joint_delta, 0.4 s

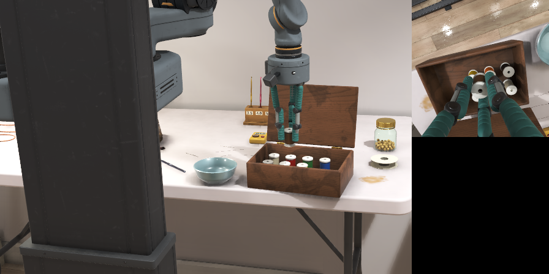R joints 35 -12 58 107 -4 17 -51, 517 -228 138, 0 0 -100, -41 91 0, 26. Torso joints 892. Base. Camera -1092 -550 679, 90 30 -31, 30 -95 -5

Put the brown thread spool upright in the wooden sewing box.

R497499496508493494514495 B501431500
